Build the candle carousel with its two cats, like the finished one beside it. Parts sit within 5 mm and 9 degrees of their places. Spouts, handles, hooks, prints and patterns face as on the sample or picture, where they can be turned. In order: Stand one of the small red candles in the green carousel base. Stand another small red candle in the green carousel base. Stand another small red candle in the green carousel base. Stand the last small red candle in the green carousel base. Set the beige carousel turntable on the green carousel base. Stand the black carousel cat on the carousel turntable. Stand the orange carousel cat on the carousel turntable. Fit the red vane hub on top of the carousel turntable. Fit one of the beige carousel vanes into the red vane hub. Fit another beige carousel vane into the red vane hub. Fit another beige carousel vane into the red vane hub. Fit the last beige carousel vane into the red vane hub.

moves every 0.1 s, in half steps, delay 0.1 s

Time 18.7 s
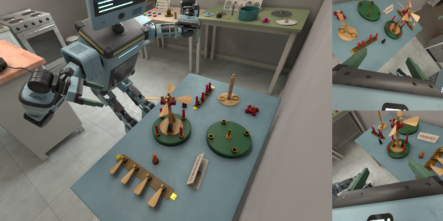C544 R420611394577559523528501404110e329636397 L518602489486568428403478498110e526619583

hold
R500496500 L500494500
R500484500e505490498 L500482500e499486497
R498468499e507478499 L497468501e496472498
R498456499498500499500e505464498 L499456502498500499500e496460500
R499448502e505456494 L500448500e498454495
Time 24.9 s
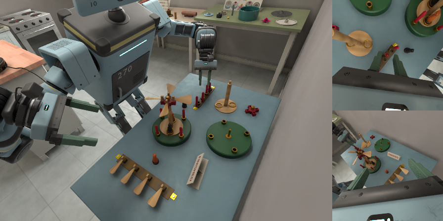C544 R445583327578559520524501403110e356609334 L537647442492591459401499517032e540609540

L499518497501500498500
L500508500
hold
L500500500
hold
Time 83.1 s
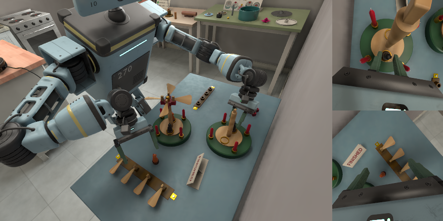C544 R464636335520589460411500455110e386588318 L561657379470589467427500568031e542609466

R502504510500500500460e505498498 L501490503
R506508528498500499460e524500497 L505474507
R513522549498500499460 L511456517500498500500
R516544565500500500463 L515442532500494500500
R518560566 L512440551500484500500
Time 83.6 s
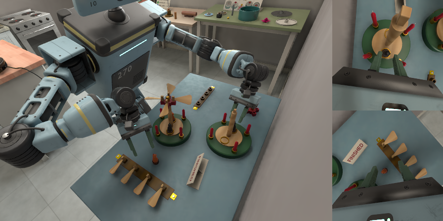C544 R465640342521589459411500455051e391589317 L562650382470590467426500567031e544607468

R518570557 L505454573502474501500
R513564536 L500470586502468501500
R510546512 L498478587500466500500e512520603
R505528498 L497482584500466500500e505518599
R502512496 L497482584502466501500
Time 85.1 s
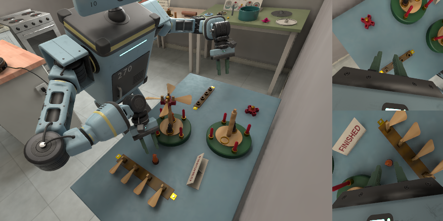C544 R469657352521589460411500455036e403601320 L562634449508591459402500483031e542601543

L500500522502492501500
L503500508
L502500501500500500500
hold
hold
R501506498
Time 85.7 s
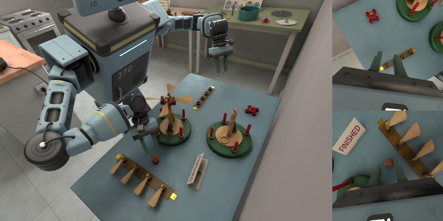C544 R469657352521589460411500455036e403601319 L562634453510591460403500477031e539598549

R504518493e498498499
R506526489502498501500
R506528489
R503528490
R504522493
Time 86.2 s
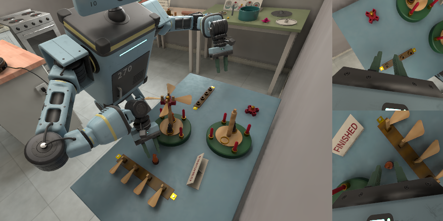C544 R470662350521589460411500454036e403602320 L562634453510591460403500477031e539598549

R503512495
hold
hold
R500500500500500500464
hold
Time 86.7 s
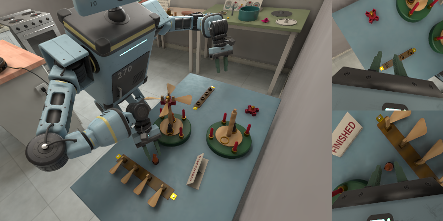C544 R471665349521589460411500454036e402603320 L562634453510591460403500477031e539598549

hold
hold
hold
hold
R500482500
R502464496500498500500
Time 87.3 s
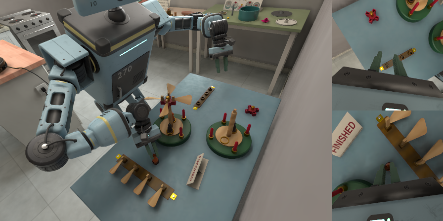C544 R471665349521589460411500454014e402603320 L562634453510591460403500477031e539598549

R511450479500488500500
R520444461500476500500
R530448450500470500500
R538460450500466500500
R549470458500464500500e489470494
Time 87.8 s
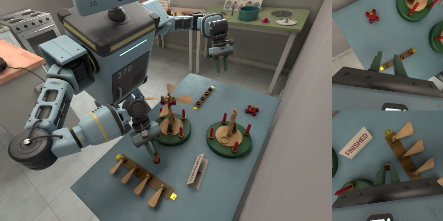C544 R475652342527589464419500441014e397595318 L562634453510591460403500477031e539598549

R558478467501464498500e505476496
R566482473501464498500 L500500500
R570484478498462499500
R572484483498462499500
R574486487500464500500
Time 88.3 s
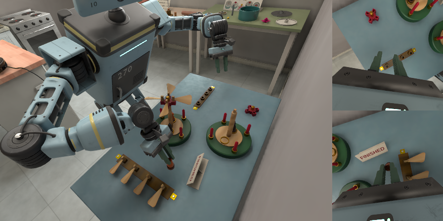C544 R491646333538589475444500417014e399590317 L562634453510591460403500477031e539598549

R575488490500464500500
R575490494498464499500
R572492499499464497500e553492507
R571492507501464498500
R566494516500464500500
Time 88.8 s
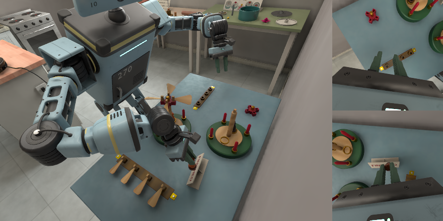C544 R512643331544589489476500403014e412589318 L562634453510591460403500477031e539598549

R562496523498462499500
R559498531498462499500
R557502539500464500500
R552502547500464500500
R548504555500464500500
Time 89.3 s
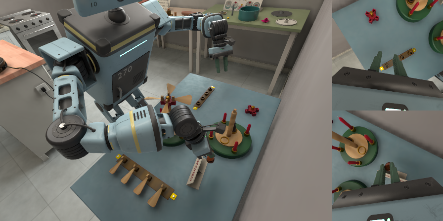C544 R529642338545589505511500401014e428589323 L562634453510591460403500477031e539598549

R547506561500464500500
R544508566500464500500
R544508568499464497500
R542510567499464497500
R539518563500468500500
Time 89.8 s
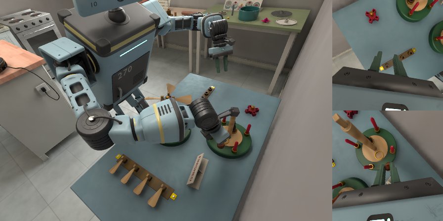C544 R540643353541589519541500409014e443592331 L562634453510591460403500477031e539598549

R534528556500472500500
R522532536500480500500
R510530516500490500500
R503520504
R500508500
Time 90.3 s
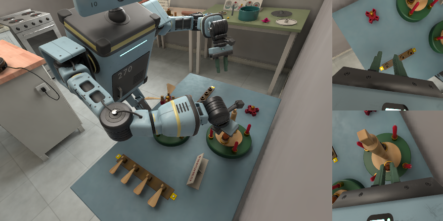C544 R549651367535589529563500423014e453597340 L562634453510591460403500477031e539598549

hold
hold
hold
R499506502
R498512504500498500500
R498516504
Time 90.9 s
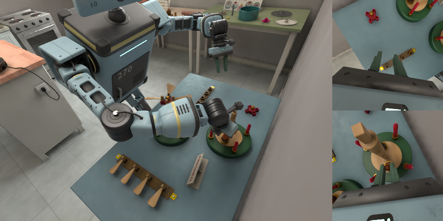C544 R549653367535589529563500423014e453597340 L562634453510591460403500477031e539598549

R500516500
R500514500
R500510500
hold
hold
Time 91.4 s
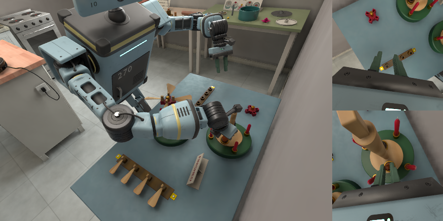C544 R549656368536589529564500423014e453599341 L562634453510591460403500477031e539598549

R500504500499500502516
hold
hold
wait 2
R500498500
hold
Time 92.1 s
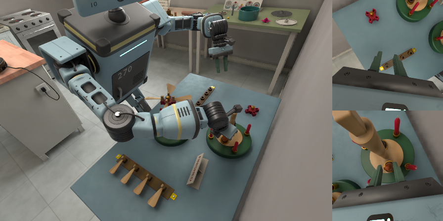C544 R549656368535589529564500423030e454599341 L562634453510591460403500477031e539598549

hold
hold
R496484495 L511504488500494500505
R488464489 L525508474498488499500
R473446482500504500500 L540516458498482499500
R457440475502506501500e457464457 L552522444498476499500
